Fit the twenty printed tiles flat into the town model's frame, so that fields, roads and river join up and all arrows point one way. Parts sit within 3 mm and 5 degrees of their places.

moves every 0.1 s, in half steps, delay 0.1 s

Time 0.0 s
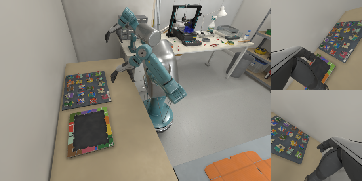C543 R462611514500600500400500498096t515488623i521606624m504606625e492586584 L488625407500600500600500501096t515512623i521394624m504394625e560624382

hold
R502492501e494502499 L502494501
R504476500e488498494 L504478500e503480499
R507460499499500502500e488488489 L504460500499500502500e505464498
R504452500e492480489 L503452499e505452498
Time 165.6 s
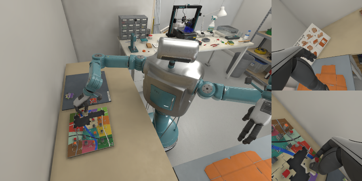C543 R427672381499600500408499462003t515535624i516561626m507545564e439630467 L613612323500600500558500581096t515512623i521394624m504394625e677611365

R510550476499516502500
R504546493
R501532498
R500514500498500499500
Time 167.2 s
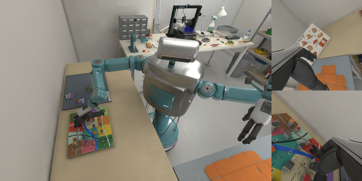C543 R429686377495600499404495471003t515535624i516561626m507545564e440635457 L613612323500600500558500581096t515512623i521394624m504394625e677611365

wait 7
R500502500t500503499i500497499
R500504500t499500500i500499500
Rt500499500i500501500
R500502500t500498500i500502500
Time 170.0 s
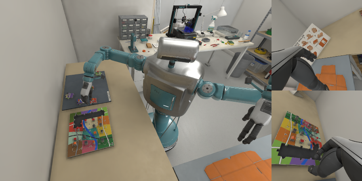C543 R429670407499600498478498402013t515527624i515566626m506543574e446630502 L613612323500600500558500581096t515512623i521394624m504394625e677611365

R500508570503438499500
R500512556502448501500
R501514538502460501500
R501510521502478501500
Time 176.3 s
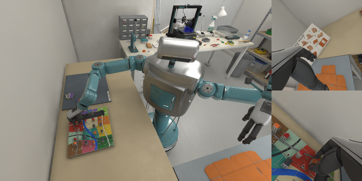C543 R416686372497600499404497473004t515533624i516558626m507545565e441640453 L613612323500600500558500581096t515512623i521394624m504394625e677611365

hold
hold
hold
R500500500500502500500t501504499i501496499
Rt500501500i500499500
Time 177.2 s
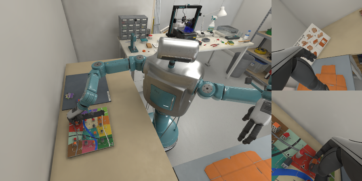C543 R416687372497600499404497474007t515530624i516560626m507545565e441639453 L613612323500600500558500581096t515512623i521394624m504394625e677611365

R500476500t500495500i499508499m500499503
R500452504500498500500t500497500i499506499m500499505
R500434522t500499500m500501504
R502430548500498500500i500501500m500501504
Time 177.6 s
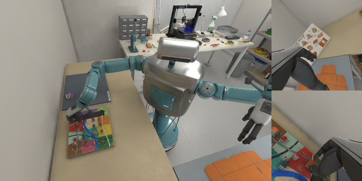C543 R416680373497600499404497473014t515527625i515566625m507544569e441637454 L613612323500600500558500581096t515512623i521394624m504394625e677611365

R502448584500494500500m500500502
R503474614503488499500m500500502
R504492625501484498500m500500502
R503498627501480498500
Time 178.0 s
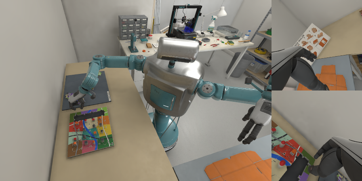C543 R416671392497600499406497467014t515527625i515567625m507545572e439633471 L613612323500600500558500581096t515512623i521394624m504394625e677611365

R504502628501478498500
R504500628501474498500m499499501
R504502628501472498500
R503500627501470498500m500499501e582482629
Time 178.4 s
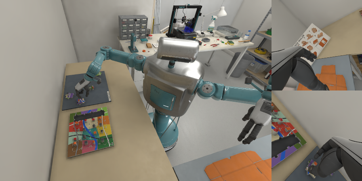C543 R417671423498600498414497449013t515527625i515567625m506544573e450629509 L613612323500600500558500581096t515512623i521394624m504394625e677611365

R503500627501466498500e597484619
R503500627501462498500e604488605
R503500627503460499500e601490583
R501500626503458499500e593504565
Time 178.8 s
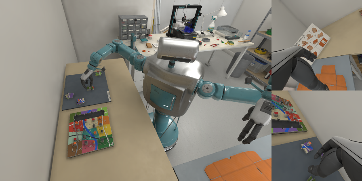C543 R418671450499600498431498428013t515527625i515567625m506543574e472627531 L613612323500600500558500581096t515512623i521394624m504394625e677611365

R502500629503454499500e579514547
R503500627503450499500e565522535
R504502625503448499500e544526520
R504502625503444499500e522526509
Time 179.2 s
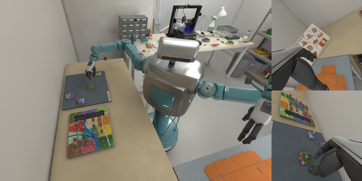C543 R419670474499600499455498411013t515527625i515567625m506543574e484629538 L614612323500600500558500581096t515512623i521394624m504394625e677611365

R504502625503442499500
R504502619503442499500
R505504606503448499500
R503506587503454499500
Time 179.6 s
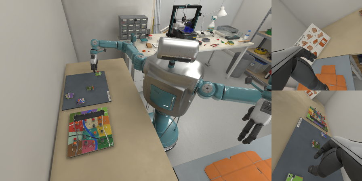C543 R420671500499600498494498400013t515527625i515567625m506543574e487634539 L613612323500600500558500581096t515512623i521394624m504394625e677611365

R501512564505464498500
R501514543505474498500
R501510521504486500500
R499504506503494499500
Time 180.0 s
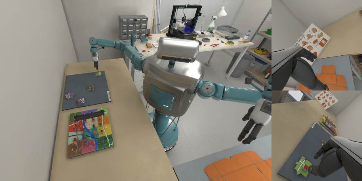C543 R421673512500600499517499401013t515527625i515567625m507543574e482633537 L613612323500600500558500581096t515512623i521394624m504394625e677612365

hold
hold
R498524499
R499548497
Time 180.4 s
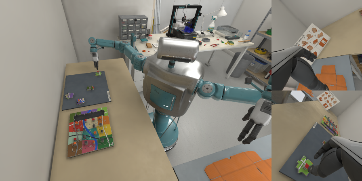C543 R420675512500600500519500402013t515527625i515567625m506543574e481633537 L614612323500600500558500581096t515512623i521394624m504394625e677611365

R498552499
R498542499
R500530500
R500520500
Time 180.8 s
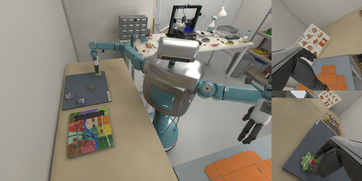C543 R420684512500600500519500402013t515527625i515567625m506543574e481636537 L613612323500600500558500581096t515512623i521394624m504394625e677611365

R500510500
hold
hold
Rt500503500i500497500
Rt500506500i500495500
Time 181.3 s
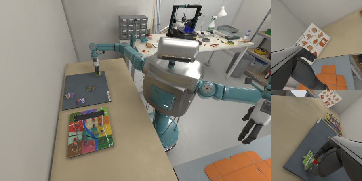C543 R420686512500600500519500402013t515527625i515566625m506543574e482636537 L613612323500600500558500581096t515512623i521394624m504394625e677611365

Ri500495500
Rt500505500i500495500
Rt500505500i501495500
Rt500505500i501494500
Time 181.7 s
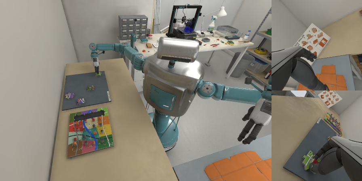C543 R420686512500600500519500402004t515533625i515560626m506543574e482636537 L613612323500600500558500581096t515512623i521394624m504394625e677611365

Rt500501500i500498500
Rt501505498i501495498m500500499
R500498500t501507497i501493497m500500497
R500476500
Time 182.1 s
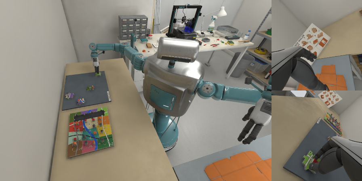C543 R420686512500600500519500402002t515534625i516559626m507543573e482636537 L613612323500600500558500581096t515512623i521394624m504394625e677611365

R502452496t501508498i501492498m500500497
R506434476m500500497
R512430450500498500500m500500497
R519450418
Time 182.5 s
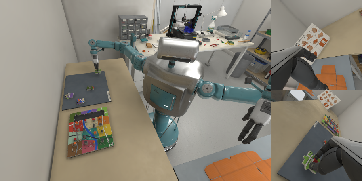C543 R421673507500600500519500402001t515535624i516558626m507544569e482633537 L613612323500600500558500581096t515512623i521394624m504394625e677611365

R526476392498496499500m500500497e498504499
R528492379e491508495
R530498376498498499500e484504492
R530500376498498499500m500501498
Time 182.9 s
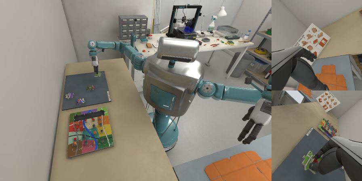C543 R426670486500600500521500402001t515535624i516558626m507544566e481633537 L613612323500600500558500581096t515512623i521394624m504394625e677611365

R530502376498498499500
R530502376498496499500
R530500374
R530500376497498501500
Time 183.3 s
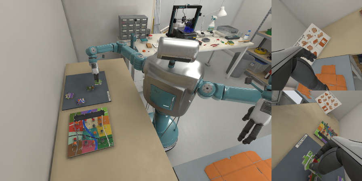C543 R433670456501600500523500403002t515535624i516558626m507545565e471631531 L613612323500600500558500581096t515512623i521394624m504394625e677611365

R530502376497498501500
R530502376
R530500376498498499500
R530500376498496499500
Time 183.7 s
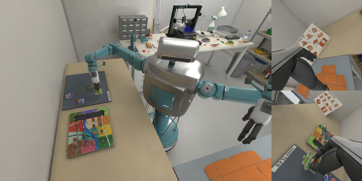C543 R439670433501600500524500403002t515535624i516558626m507545565e461630522 L613612323500600500558500581096t515512623i521394624m504394625e677611365

R530502376
R528506379497498501500
R526516387497498501500
R520536416
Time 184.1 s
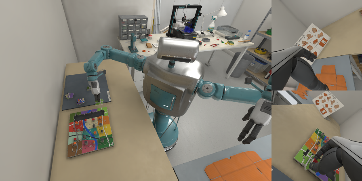C543 R445671407501600500527499404002t515535624i516558626m507545565e447630503 L613612323500600500558500581096t515512623i521394624m504394625e677611365

R512554450e484504456
R504554479
R499542493
R500526500
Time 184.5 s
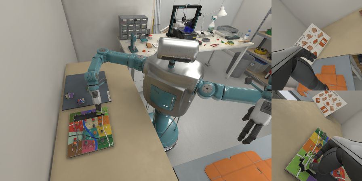C543 R447682397501600499527499404002t515535624i516558626m507545565e442631492 L613612323500600500558500581096t515512623i521394624m504394625e677611365

hold
hold
R500500500500498500500
hold
hold
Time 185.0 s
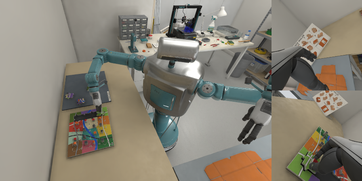C543 R447683397501600499527499404002t515535624i516558626m507545565e442632491 L613612323500600500558500581096t515512623i521394624m504394625e677611365

hold
R499500502498498499500
R500502504496498498500
R501506503496498498500
R500510500
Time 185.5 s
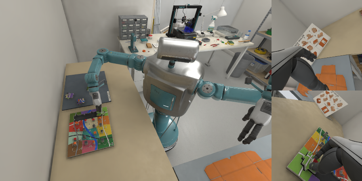C543 R447683398502600498528497404002t515535624i516558626m507545565e442632492 L613612323500600500558500581096t515512623i521394624m504394625e677611365

R500512500
R500512500
R500510500
R500508500
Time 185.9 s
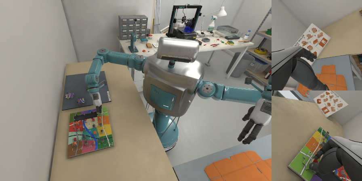C543 R447686398502600497529497404002t515535624i516558626m507545565e443632492 L613612323500600500558500581096t515512623i521394624m504394625e677611365

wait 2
R500502500t500505499i501495499
R500504500t500501500i500499500
Rt500499500i500501500
R500502500t500499500i500501500
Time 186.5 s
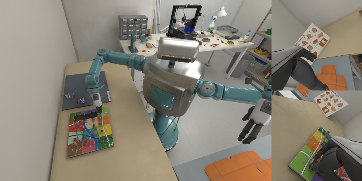C543 R448687398502600497529496404003t515534625i516559626m507545565e443633492 L614612323500600500558500581096t515512623i521394624m504394625e677611365

Rt500498500i500502500
R500494500t500497500i499503500
R500474500t500493499i499507499m500500502
R495448502m500498504
R473432509500506500500t500497500i500504500m500500503
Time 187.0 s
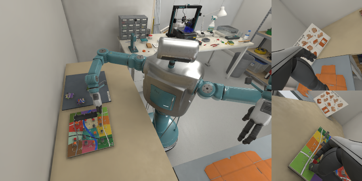C543 R447685398502600497529497404009t515530624i515563626m507545565e443632492 L613612323500600500558500581096t515512623i521394624m504394625e677612365

R447430516500514500500i500501500m500500502
R422452525500530500500m500500502
R406476531502546501500
R399492536502560501500m499500502
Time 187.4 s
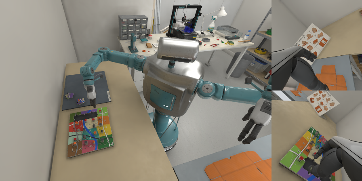C543 R437672401501600497518496402013t515527624i515567625m507544569e444630496 L613612323500600500558500581096t515512623i521394624m504394625e677611365

R400498539500566500500m499500502
R410500540500568500500m500500502
R420500538502570501500m500500502
R430500536502570501500m500500502
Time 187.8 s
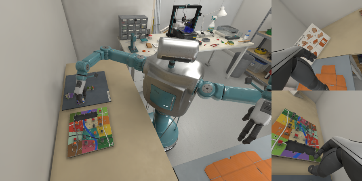C543 R416670409501600497472497404013t515527624i515567625m506543571e446630501 L613612323500600500558500581096t515512623i521394624m504394625e677612365

R434500536502570501500m500500502
R441500537502570501500m500500502
R444500534502570501500
R450500533502570501500
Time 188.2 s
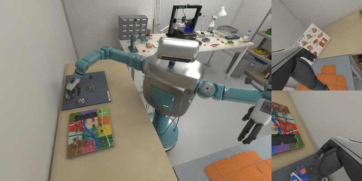C543 R402670417499600498428499431013t515527624i515567625m506543573e447630503 L613612323500600500558500581096t515512623i521394624m504394625e677612365

R451502534500570500500
R454502533500568500500e488492476
R454502533500568500500
R457500532500570500500
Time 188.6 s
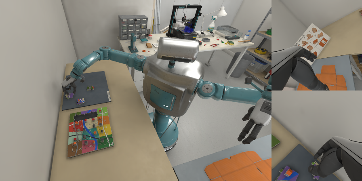C543 R392671425499600499403499475013t515527624i515567625m506543574e445630499 L613612323500600500558500581096t515512623i521394624m504394625e677611365

R461504532501570498500
R462506530501568498500
R465508529502566501500
R473510522502556501500
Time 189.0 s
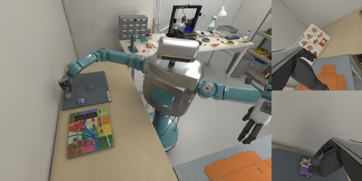C543 R382672433500600500405500532013t515527624i515567625m506543574e441629488 L613612323500600500558500581096t515512623i521394624m504394625e677612365

R481510515500542500500
R489508508500524500500
hold
hold
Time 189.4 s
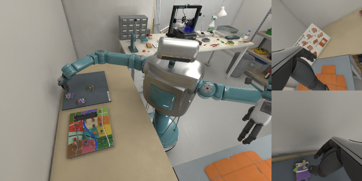C543 R378673435500600500417500556013t515527624i515567625m506543574e440630483 L613612323500600500558500581096t515512623i521394624m504394625e677612365

hold
R500520500
R499540502
R499548502
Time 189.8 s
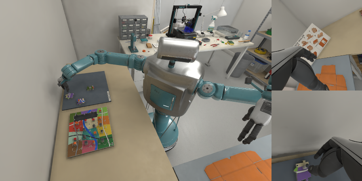C543 R378675435500600500417500556013t515527624i515567625m506543574e440630483 L614612323500600500558500581096t515512623i521394624m504394625e677611365

R500546500e500506500
R500536500
R500524500
R500514500
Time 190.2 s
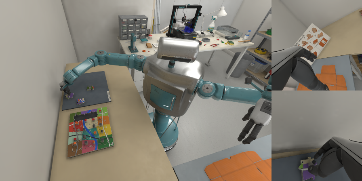C543 R378684436500600500417500556013t515527624i515567625m506543574e440632483 L613612323500600500558500581096t515512623i521394624m504394625e677611365

hold
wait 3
R500500500t500503500i500497500
Rt500505500i500495500
Rt500505500i500495500
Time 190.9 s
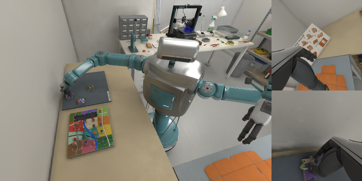C543 R378686436500600500417500556012t515528624i515566625m506543574e440632483 L613612323500600500558500581096t515512623i521394624m504394625e677612365

Rt500505500i500495500
Rt500505500i501495500
Rt500505500i501495500
Rt500501500i500498500
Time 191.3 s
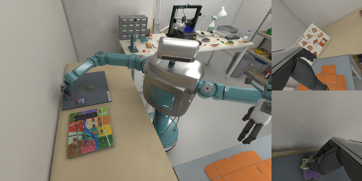C543 R378686436500600500417500556003t515534625i516560626m506543574e440632483 L613612323500600500558500581096t515512623i521394624m504394625e677611365

Rt500504498i500495498m500500499
R500496500t501507497i501493497m500500497
R500474500
R501450498500498500500t501508498m500500497
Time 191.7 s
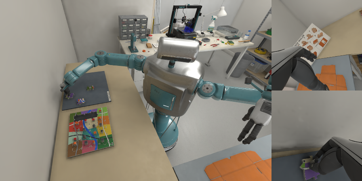C543 R378686436500600500417500556001t515534624i516558625m506543573e440632483 L613612323500600500558500581096t515512623i521394624m504394625e677612365

R508438493500490500500m500500497
R519440485500480500500i501493498m500500497
R538456470500462500500m500500497
R557472455500446500500
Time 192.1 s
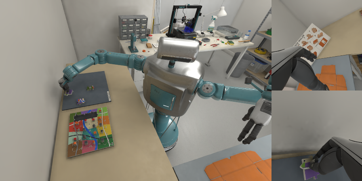C543 R380674434500600500413500549001t515535624i516558625m506544569e440630484 L613612323500600500558500581096t515512623i521394624m504394625e677611365

R571486444502436501500m500500497
R579494437502432501500
R586498432501432498500
R590500429499432497500e503494508
